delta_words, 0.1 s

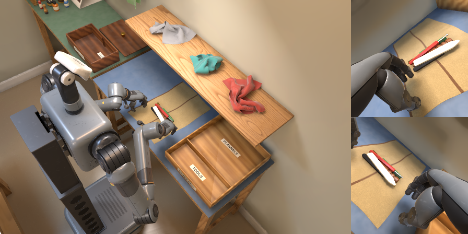R 7 1339 822, -3 100 7, 65 -4 76, 42, tips 17 18 124, 26 76 125, 6 76 125, -15 76 121. L -134 1357 997, 5 100 -3, -79 2 -61, 45, tips 17 -16 124, 26 -77 125, 6 -77 124, -15 -78 121. Base. Camera 2259, 4 82 57, 100 -5 0

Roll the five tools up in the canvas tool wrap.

R left 14 down 7 away 10 cw 4 open 1t500500500i500500500m500500500r500500500 L left 3 down 5 near 1 tipnear 1 tipright 1 close 5t500495500i500504500m500502500r500502500 B500500500
